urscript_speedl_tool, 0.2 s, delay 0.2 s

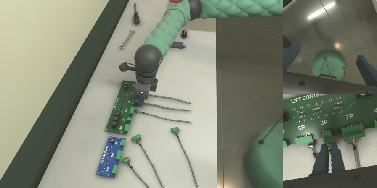R -17 703 623, -13 99 2, 19 1 98, 7. L 383 538 187, 0 100 0, -56 0 83, 110. Camera 1532, -2 73 68, 100 2 0

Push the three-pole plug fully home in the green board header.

speedl(in_tool([-0.029, -0.004, -0.012, 0.00, 0.00, 0.00]), a=5) # right
rq_move(235) # right
speedl(in_tool([0.005, 0.003, 0.002, 0.00, 0.00, 0.00]), a=5) # left
rq_move(0) # left
